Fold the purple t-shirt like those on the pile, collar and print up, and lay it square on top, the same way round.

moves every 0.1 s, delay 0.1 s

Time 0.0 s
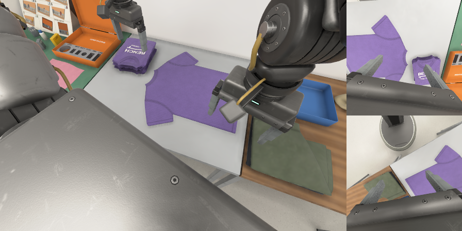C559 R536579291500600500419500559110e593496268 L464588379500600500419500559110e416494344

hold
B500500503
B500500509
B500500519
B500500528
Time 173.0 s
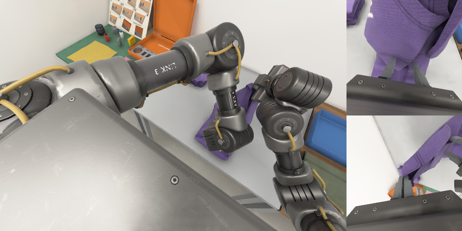C559 R575603343510572569452564440003e587618259 L564657332550568555574501432044e525562335

L507507506e488510511
L503504503
hold
L500500500
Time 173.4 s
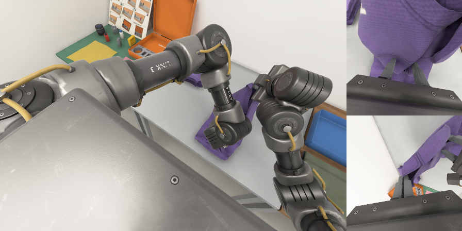C559 R575603343510572569452564440003e587618259 L566659334550567554573501432044e522565338

hold
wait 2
L500500500500500500490
L498500502500500500490
L496500503500500500490e492505507
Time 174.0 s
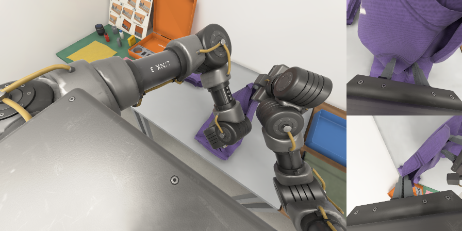C559 R575603343510572569452564440003e587618259 L566659334550567554573501432035e522565338

L496500504500500500490e489507510
L496500504500500500490e489507510
L498500503500500500490
L499500501500500500490
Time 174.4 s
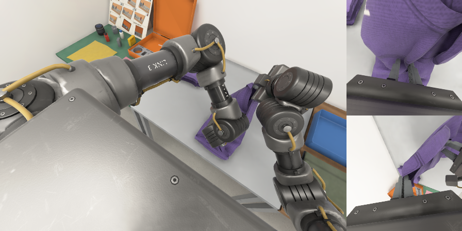C559 R575603343510572569452564440003e587618259 L565659335550568554573501432015e519567342

L500499499500500500493
L500499499500500500494
L500500500
L500500500500500499495
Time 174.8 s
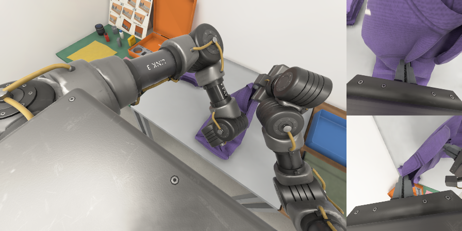C559 R575603343510572569452564440003e587618259 L565659335550568554573501432003e518567342

hold
L500500500500500500500
hold
hold
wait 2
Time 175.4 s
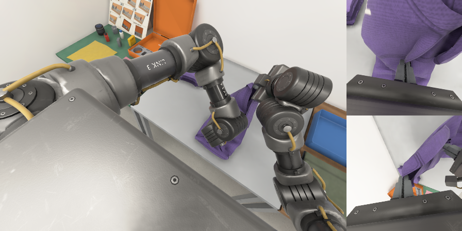C559 R575603343510572569452564440003e587618259 L565659335550567554573500432002e518567342

R501500499 L494498504498503502500e487493515
R501501499 L487496510496507504500e470486529
R502502499 L480494516495510505500e455480541
R502503500 L476492518494513506500e443477546
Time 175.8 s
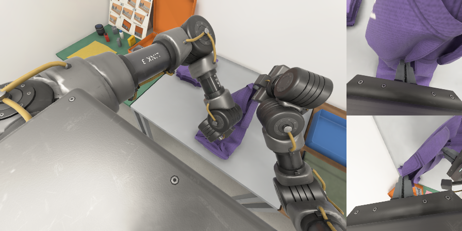C559 R575603343510572569452564440003e586618259 L560657339550572548568501427002e508563351

R504503499 L476490518493515507500e435480541
R505504497 L479488517493517508500e433484536
R506505496 L482487515494517509500e441489526
R508505496 L485487514495516509500e452490518
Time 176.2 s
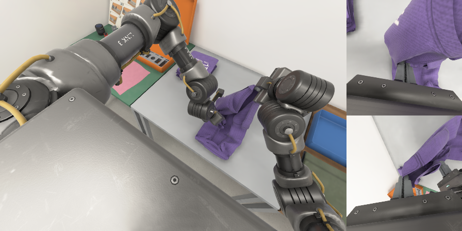C559 R577605342510572569452564440003e587620257 L552653346550581531551501414002e485556365

R509505496 L486487514496516510500e463488512
R509506496499501500500 L487487514498516510500e472487509
R509507495 L487487514500515511500e485482504
R510507495498500500500 L489486515503514511500
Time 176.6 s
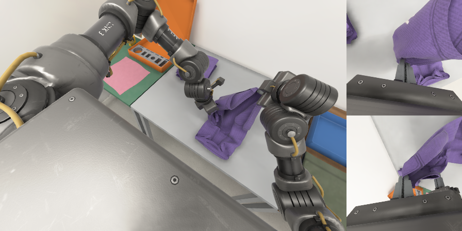C559 R581608341511573568451563440003e587621255 L546648351544588518531504405002e473551369

R511507495 L492486514504514511500
R512507495498500501500 L493485513505515511500
R512508495498501501500 L494486512506514510500
R511508495497501501500 L496486512507514510500
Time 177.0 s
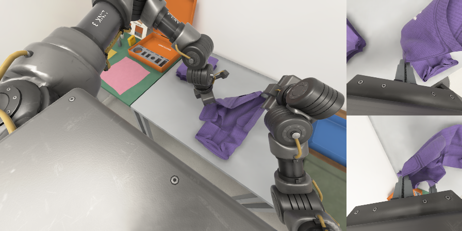C559 R585610339510575566451561438003e585623253 L543642357534593516510513401002e474541368

R511508496497501500500 L499486511506515510500
R511508497497500500500 L502486509506515509500e512487495
R512508498497500501500 L504486508506515508500e510492496
R511508498497500501500 L505486508507515508500e512492495
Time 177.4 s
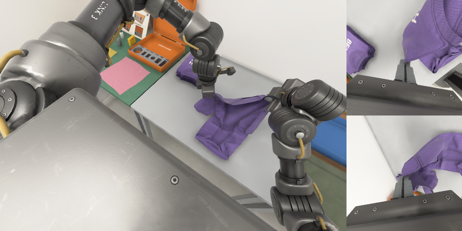C559 R590614338509578563450558435003e585624252 L543637361525595518487522403002e478536366

R511508499497501500500 L507487509507516508500e515487493
R512508500497501500500 L509487509507516507500e516486492
R513507501496501501500 L511487510507516506500
R512508502496501501500 L512487511508516506500
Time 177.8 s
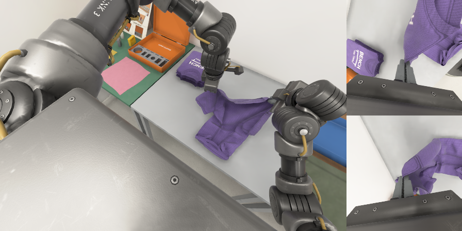C559 R594617338509581559449554433003e584624253 L547632365520595522464528411002e484531364

R511507503496501500500 L512488510507515505500
R510506503497501500500 L511489509506513504500
R509504503497501500500 L509491506505510503500
R506503502 L507494504504508502500e504500498
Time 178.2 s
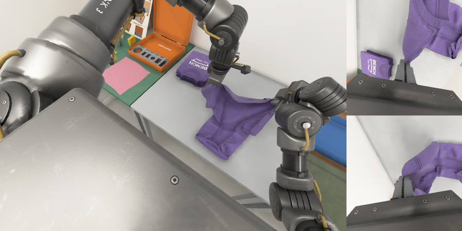C559 R599620339509583555448551431003e584623254 L551627368519595527447533422002e489527361

R503501501499500500500 L504497502
hold
hold
hold
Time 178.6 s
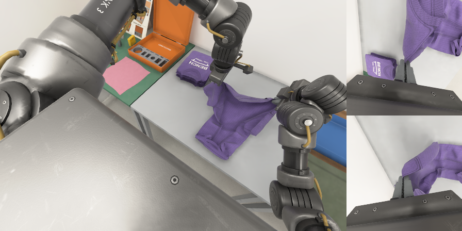C559 R600620339509584554448550431003e585622255 L552626369519594528444534424002e489527361

hold
hold
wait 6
Re491503499
Re484505499
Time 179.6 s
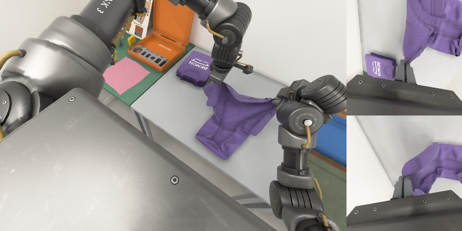C559 R600620339509584554448550431003e584623255 L552627369519594528444534424002e489527361

Re480506500
Re482505501
Re483504502
Re483503502
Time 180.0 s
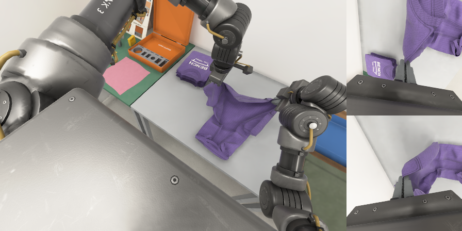C559 R600620339509584554448550431003e576625255 L552627369519594528444534424002e489528361

R501504501499500500500 L502503501
R504510504498500501500 L504509503
R508518507497501501500 L506516506499500501500
R511525510496501501500 L508522509
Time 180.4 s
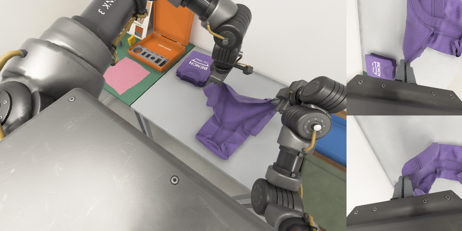C559 R601623340509585552448548430003e573625256 L553629370519594527444533424002e491530361

R512530512496501501500 L510525511498501501500
R512530512496501502500 L510526510498501501500e508528501
R512530512495501502500 L509526510498500501500e509530500
R512530512495501502500 L508526510498500502500e510528498
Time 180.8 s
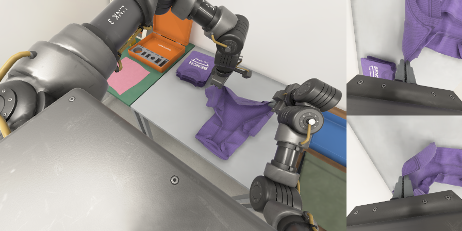C559 R605635345507588547446543428003e573623258 L557639374517595525443530424002e494541361

R511531512495501502500 L510526511498500502500
R511530512495500501500 L510526511497500502500
R511529511495500501500 L509525510497500502500
R511526510496501501500 L508522509497500502500
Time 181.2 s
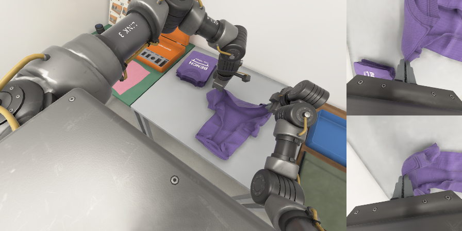C559 R610647350506591540445536425003e574619262 L561650378514597521442525422002e500551358

R508523509496501502500 L507518508497500502500
R506517507497501501500 L505513506
R504511504498500501500 L503509504499500501500
R502505502499500500500
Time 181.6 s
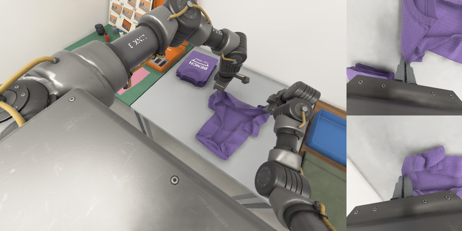C559 R613656353504593535443531424003e576615265 L563657381512598517442521422002e504556355

R500501500
hold
hold
hold
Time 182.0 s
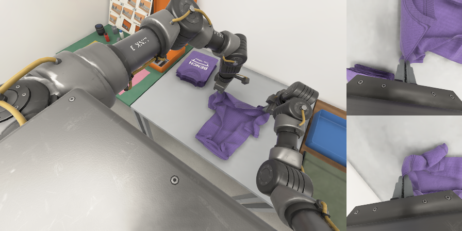C559 R613657354504594535443531424003e577615266 L563657382512598517442521422002e505557355

B504500500
B515500500
B530500500
B543500500
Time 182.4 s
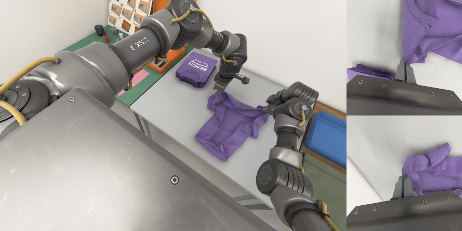C559 R614656355505593536443532424003e578615268 L564656382512598518442522422002e506557357

B550500500
B553500500
B548500500
B538500500
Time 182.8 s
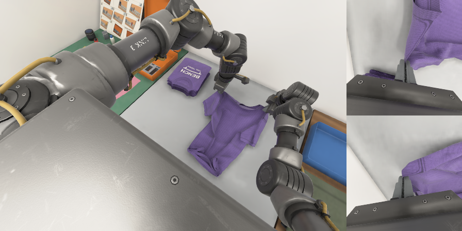C559 R613657353504594535443530424003e576615265 L563658381511598517442520421002e504557353

B524500500
hold
hold
hold
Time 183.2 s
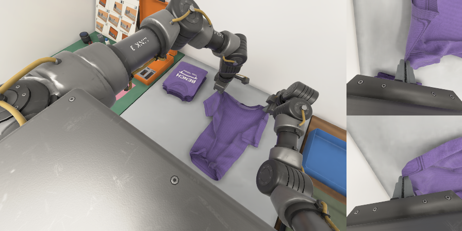C559 R613657353504594535443531424003e576615265 L563658381511598517442521421002e504557354

hold
hold
hold
hold
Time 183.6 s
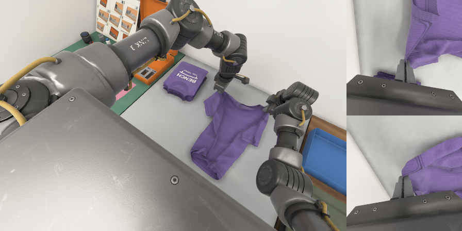C559 R613657353504594535443531424003e576615265 L563658381512598517442521421002e505557354

hold
hold
hold
hold
